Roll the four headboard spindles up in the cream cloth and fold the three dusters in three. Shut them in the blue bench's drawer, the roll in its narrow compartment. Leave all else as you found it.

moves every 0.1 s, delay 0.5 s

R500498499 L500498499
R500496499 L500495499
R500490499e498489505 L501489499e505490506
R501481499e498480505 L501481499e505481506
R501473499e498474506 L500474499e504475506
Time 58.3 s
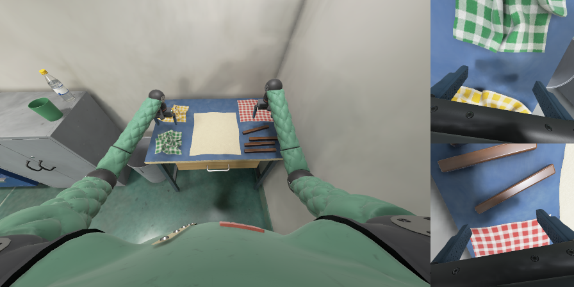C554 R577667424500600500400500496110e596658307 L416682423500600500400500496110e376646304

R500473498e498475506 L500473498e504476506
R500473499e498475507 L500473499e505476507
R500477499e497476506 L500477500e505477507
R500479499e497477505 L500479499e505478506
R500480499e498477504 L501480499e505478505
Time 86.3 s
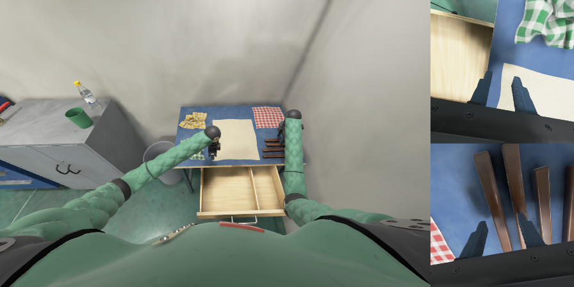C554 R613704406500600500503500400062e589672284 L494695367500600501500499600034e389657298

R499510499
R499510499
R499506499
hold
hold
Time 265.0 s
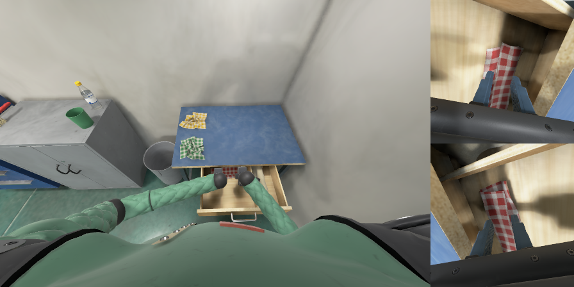C554 R539729352498587550501550413030e605674217 L501729350498587550500450587030e386666280

hold
R498480499498500499500 L498480499497500500500e497495510
R495462500495500499503 L497462500495500500503e495492515
R492455502494500500500 L494455502494499500500e494490515
R489461503493500500500 L491461503493499499504
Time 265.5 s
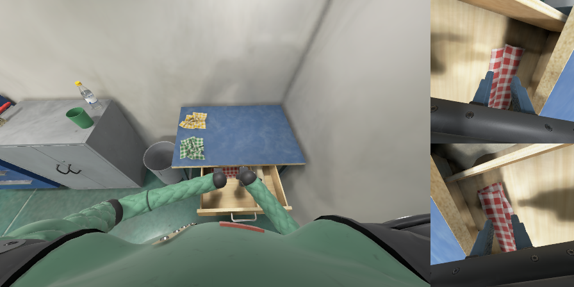C554 R540727349498588547500547412030e607673216 L501727348499588547500453588030e384665279

R487466504493500499500 L489466505493499499500
R485472505493500499500 L487472505494499500500
R480478508494500500500e477511530 L483478508494499500500
R475482511494500500503e471512534 L477482511493499499500
R468485515493500499500e465511540 L469485516493499499503
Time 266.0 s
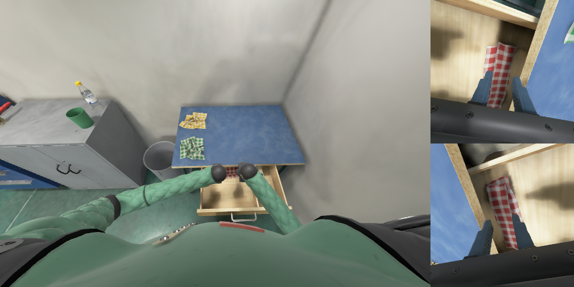C554 R537713350498591541500541409033e606674220 L499713348498591541499459591034e382663284

R461485519492500500504e459509546 L462485521493499500500
R456488521493500500500e456507547 L458488523493499499500
R454489523493500500500e454506547 L455490524493499499500
R455492522493500499500e453503545 L456493523493499500500
R458494520493500500500 L460495522493499500500
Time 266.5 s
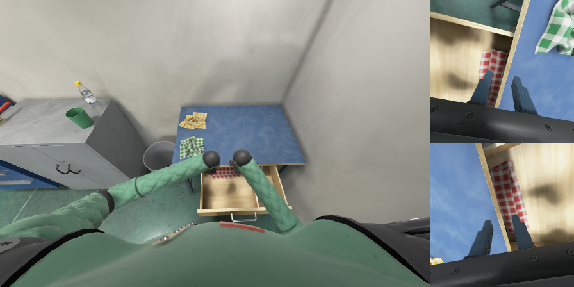C554 R529701353499595531500531405033e597678234 L492701352499595530497470595034e376658288

R460498517493500500500 L463498521493498499500
R462501516494500500500 L465501519493498500500
R462505515494500500500 L467504518494499500500
R463507515494500500500 L469507518494499500500
R461510515494500500500e460491527 L468511518494498500500
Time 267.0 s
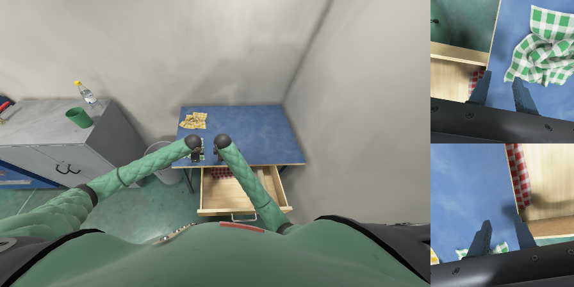C554 R505696366500599516500516401037e576682257 L468696365500599516495484599037e364648289

R466512513494500500500e464491522 L471512515494498500500
R478508507 L481507509
L495501503
R501498498
L503498499500500500500
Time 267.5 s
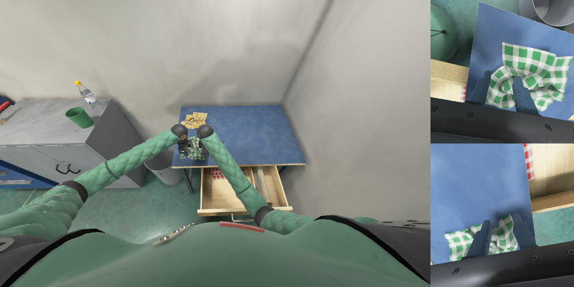C554 R484698375500600504500504400037e556680273 L450698376500600504492496600037e356641290

L501498499
hold
hold
hold
R502498499 L502499499
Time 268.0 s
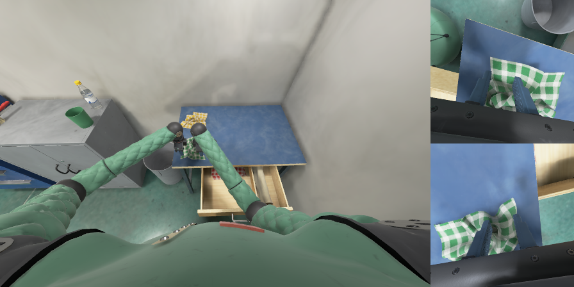C554 R476701378500600500500500400037e548678278 L444702379500600499491501600037e355639290

R503498499
L502498499
hold
hold
hold
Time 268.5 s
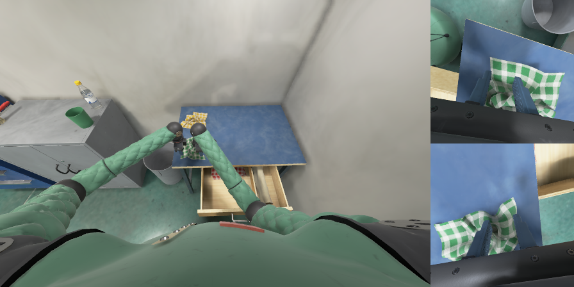C554 R476702378500600500500500400037e547678278 L444702379500600499491501600037e355639290

R500506498500495500500 L501506500500497500500
R500513497500491500500 L501513500500494500500
R500517497500490500500 L501516500500493500500
R500514497500490501500 L500514500500494501500
R500509497 L500509499500496501500
hold
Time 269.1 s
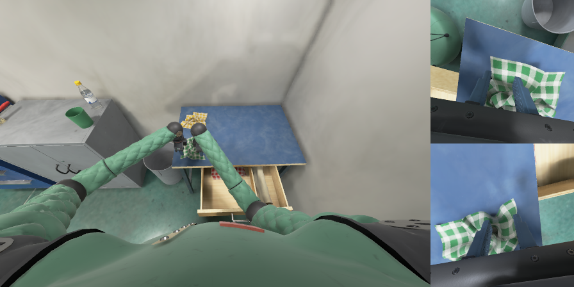C554 R476701378500600500500500400037e547678278 L444702380500600499491501600037e355640291

hold
R501498499
hold
hold
R501493500
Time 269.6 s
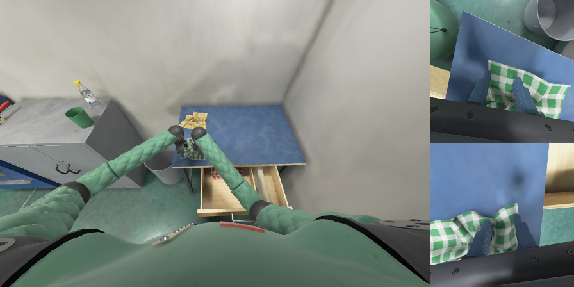C554 R476709377500600499516499401037e552678278 L444709380500600499481501598037e358643289

R501488499500499500497
R501490498
R501497498500500500496
R501500497
R501502496
hold
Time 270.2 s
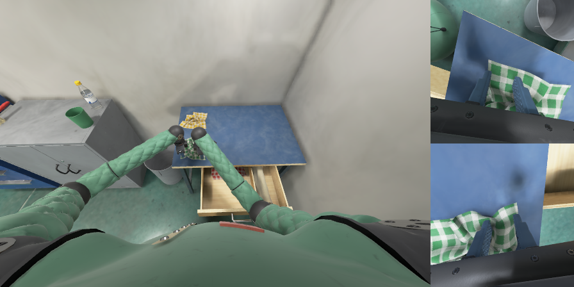C554 R476708377500600499516499401037e552678279 L444709380500600499481501598037e358643289

hold
hold
hold
R502499497500502500503 L501499500
R502500495500503500504 L501500500
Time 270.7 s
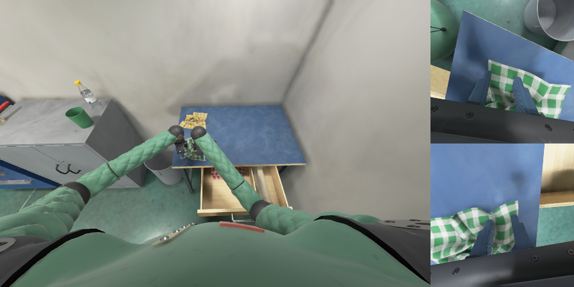C554 R476707376500600499516499401030e552678278 L444709380500600499481501598037e358643289

R502501495500503500500 L501501500
R501502496500503500500 L501501499
R501505498 L501503499
R501509499 L501506499
R501510499 L501506499
R501509499 L500505499
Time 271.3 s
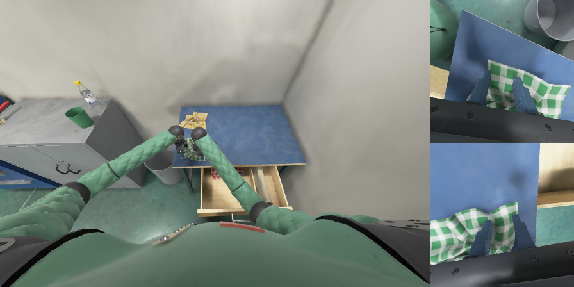C554 R476707375500600499514499401034e552678277 L444709380500600499481501598037e358643289

R501505499
R501501499501500500495 L500501499500500500495
L500501500
R501501500500500500493 L500501500500500500493
R501501501 L500501501500500500495
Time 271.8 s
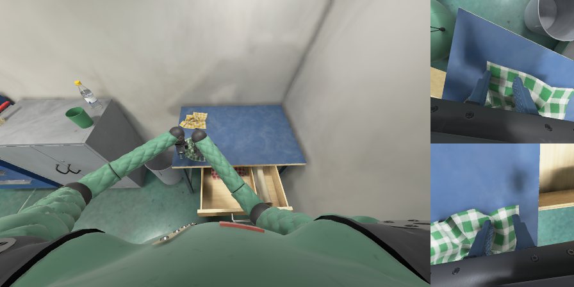C554 R476712374500600499511499401034e552679275 L444712380500600499481501598037e358644289

R501501502499500500493 L500501502500500500493
R501501503 L500501503
R501501503500500501494 L500501503500499500493
R501501504 L499501503
R501501503500500500496 L499501503500500500494
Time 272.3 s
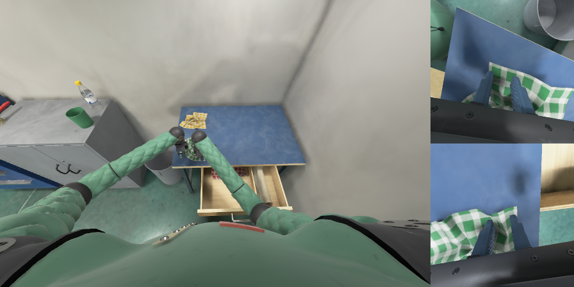C554 R476712375500600500511500401027e552679276 L444712381500600500481500598027e358644289

R500501503 L499501503
R500501502500500500497 L499501503500500500497
R501501502
R501501501500500500504
L500501500
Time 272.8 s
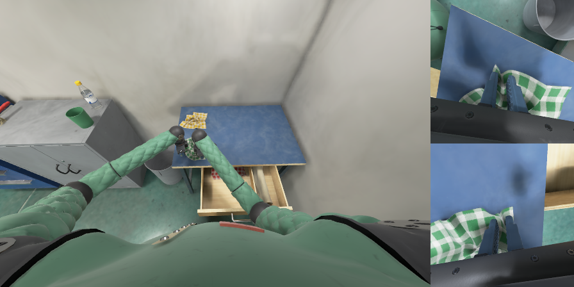C554 R476712377500600500511500401009e552678277 L443712383500600500480500598010e359644290

hold
R501501499500500501497 L500501499500500501497
R501501499500500501497
hold
hold
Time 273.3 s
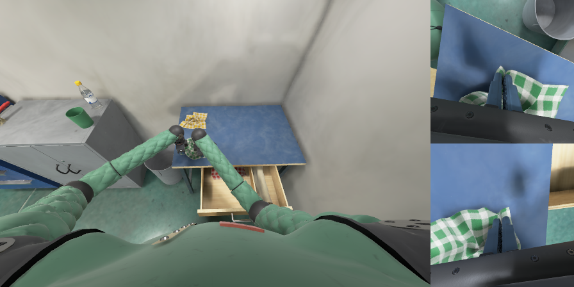C554 R476712378501600500511499401003e551678279 L443712384501600500481501598005e359643291

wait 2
R502493500501501500500 L501493498501501500500
R503485501502501500500e497499502 L501485497502503500500
R505479501503501500500e497499503 L501479496502504500500
R506476500503501500500 L502476495503504500500
R508475500504502500500 L503474495504503501500
R509474501505502501500 L504474495505503501500
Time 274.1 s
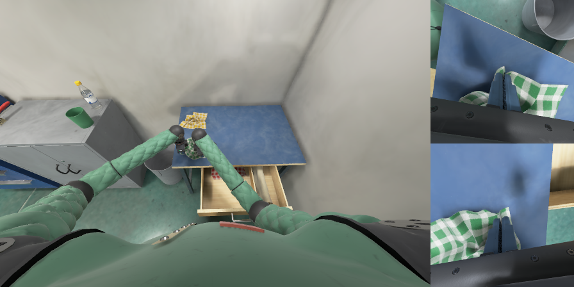C554 R476712378500600500511500401002e551678279 L443712384500600500481500598002e359643291

R511473501506502501500 L505474496506503501500
R513473501506501500500 L506473496506503501500
R514473501506501500500 L508473495506503501500
R515473501506502501500 L508473495506503501500
R515475500506502501500 L508475495505503500500
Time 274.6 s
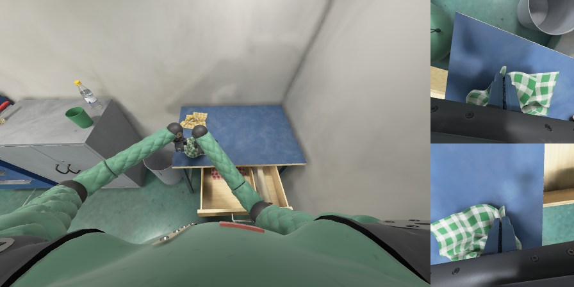C554 R478702378500600505509505400002e552678277 L444702382500600505486495599002e355640290

R516477499506502500500 L509476495505503500500
R516478499506501500500e508500499 L510477494506502501500
R516480498506501501500 L511480494507501501500
R516481497507501501500 L511481495507501501500
R517482496507500500500 L513482494506501501500
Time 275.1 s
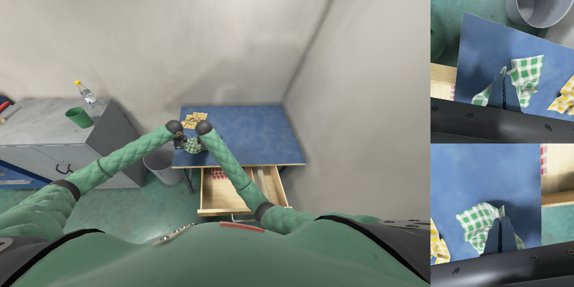C554 R484688379499599516506516401002e558678277 L447689380499599516492484598002e352637290

R518483495507500500500 L514482494506501500500
R518484495506500500500 L515484494507501500500
R518485495506501500500 L515485494507501501500
R518486495506501501500 L515486493506501501500
R512492496504500501500 L510491495
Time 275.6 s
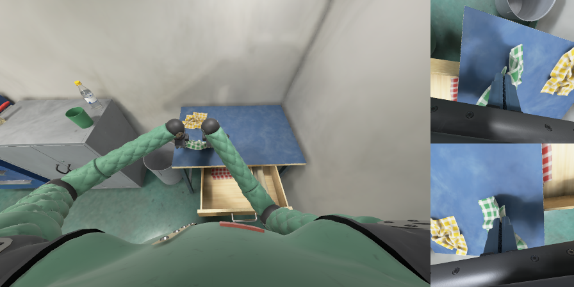C554 R493677379499596527503527404002e564679275 L451678378499596527495473596002e350636290

L504496498502500500500
R501499499
hold
hold
hold
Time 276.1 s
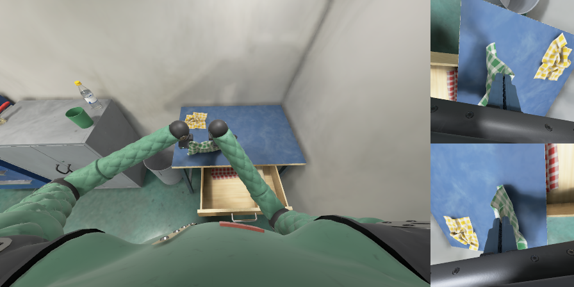C554 R502669377499593538502538407002e574679271 L458670375499593538497462593002e352637291

hold
hold
hold
hold
L501499499
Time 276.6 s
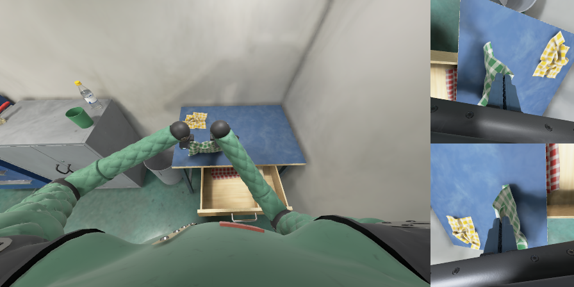C554 R502669376498592539503539408002e575679270 L459669375499592539497461592002e352637291

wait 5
R513495498501500500500 L511495498
R524492497502500500500 L521492496502500500500
R529491495503500500500 L527490494
R529492494e517499492 L526491493502500501500
R527493492502500500500 L523492492502500501500
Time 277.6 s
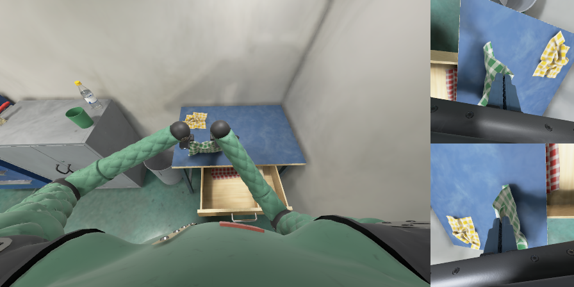C554 R502669376498592539503539408002e575679270 L459669375499592539497461592002e352637291

R524493491502500500500 L521494491503500500500
R523494491502500500500 L521494490
R523495490502500500500 L520495489502500500500
R523496489502500500500 L519496489502500500500
R521497488502499500500 L519496488502500500500
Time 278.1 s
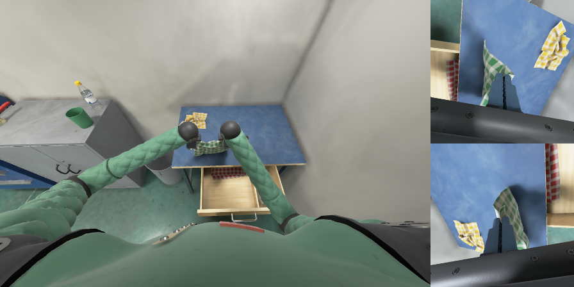C554 R514666374498591542503542409002e583679267 L469666373498591541497459591002e359640296

R520498487502499500500e516498485 L518497487502499500500
R519498487502500500500 L517498486502499500500
R518499484 L515499483
R518499481501500499500 L515499480
R518501477 L516501476
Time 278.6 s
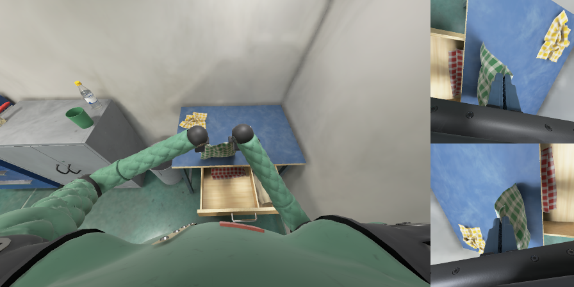C554 R526664369498589545503545411002e593678259 L480664368499589545497455589002e366645298

R518502474 L515502473
R515503474e515495473 L514503473
R513504476e513495474 L512503475
R509504481500499500500e510496480 L508504480
R506505486 L505506486500499499500
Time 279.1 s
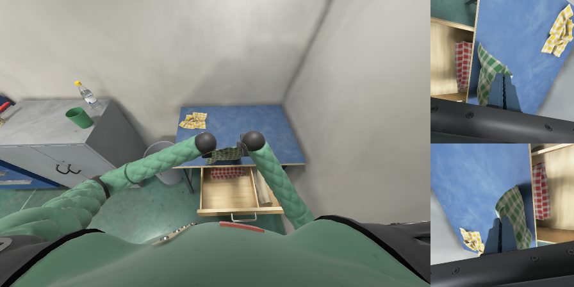C554 R536663361498588547504547412002e603676249 L488663359498589546496454588002e373649299

R503508492499500499500 L502509492499499499500
R501512495497500499500 L500512495498500500500
R499517497496500500500 L499518496497500500500
R499522497497500500500 L499523497496500500500
R500527497497500500500 L500527497496500499500
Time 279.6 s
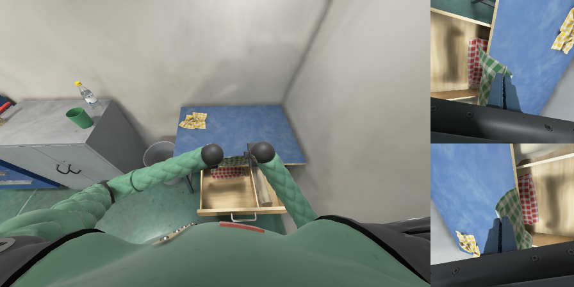C554 R542666350498588547505547412002e611673235 L494666347498589546496454588002e378654296

R500531497497500500500e498500492 L500530497497500499500
R500535497497500499500e496501492 L499534497497500500500
R499534497497499499500e496501494 L499534497497500500500
R499521498e498501498 L499521498
R499506499e499501501 L499506499
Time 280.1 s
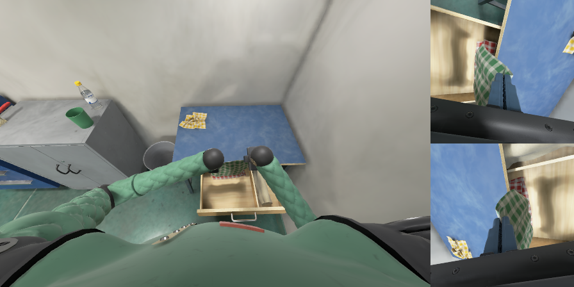C554 R543675348498591542505542409002e612672230 L494676345498591542495458591002e378656292

Re499500503
hold
L500499498
hold
hold
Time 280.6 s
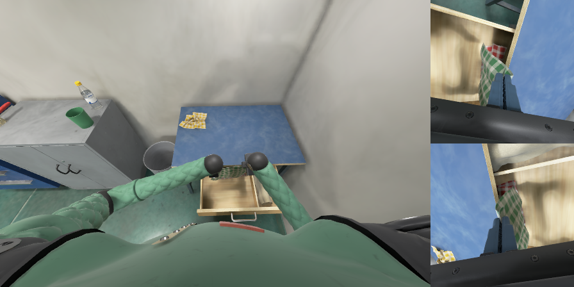C554 R543690347499593538506538408002e612672226 L494690345499593538495462593002e377659287

R499498499 L499499499
hold
hold
R499499499 L499498498
hold
